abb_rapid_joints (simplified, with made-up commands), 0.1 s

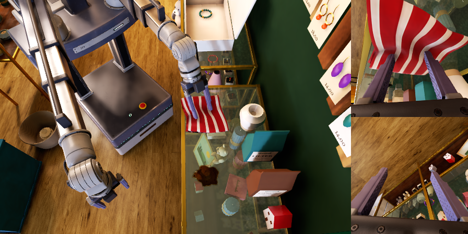R joints 16 121 156 0 -90 -16, 702 -353 -10, 0 0 -100, 0 100 0, 80. L joints -10 48 79 0 -60 0, 686 59 21, 49 -9 -87, 17 98 0, 54. Torso joints 478. Camera 963 -281 742, -39 30 -87, 67 74 -4
T_ROB_R: MoveAbsJ [15.7,121.0,156.5,0.0,-90.0,-15.7], v10, fine, tool0;
T_ROB_R: g_MoveTo 80.0;
T_ROB_L: MoveAbsJ [-9.8,48.1,78.9,0.0,-60.1,-0.2], v10, fine, tool0;
T_ROB_L: g_MoveTo 54.4;
Set_torso [478.2];

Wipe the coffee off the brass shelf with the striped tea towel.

T_ROB_L: MoveAbsJ [-11.6,67.0,97.4,-0.2,-60.1,0.1], v800, fine, tool0;
T_ROB_L: g_MoveTo 54.1;
